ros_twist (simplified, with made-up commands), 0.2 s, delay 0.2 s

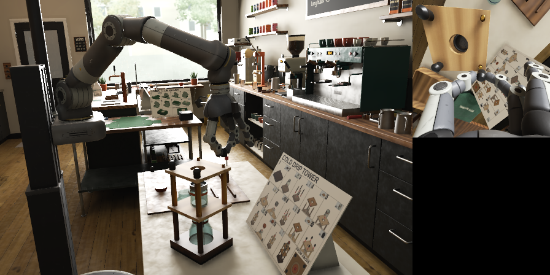R 496 -546 1124, 4 2 -100, 90 44 5, 16, tips 0 -21 175, 30 99 175, 0 18 177, -30 99 175. Base. Camera 119 -1527 1427, 30 92 -25, 95 -32 -4

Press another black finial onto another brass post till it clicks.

twist: {linear: {x: 0.000, y: 0.000, z: 0.000}, angular: {x: 0.00, y: 0.00, z: 0.00}}
gripper: {position: 0.001}
thumb: {thumb_x: 0.000, thumb_y: 0.000, thumb_z: 0.000}
index: {index_x: 0.000, index_y: 0.000, index_z: 0.000}
middle: {middle_x: 0.000, middle_y: 0.000, middle_z: 0.000}
ring: {ring_x: 0.000, ring_y: 0.000, ring_z: 0.000}
cmd_vel: {linear: {x: 0.000, y: 0.000}, angular: {z: 0.00}}
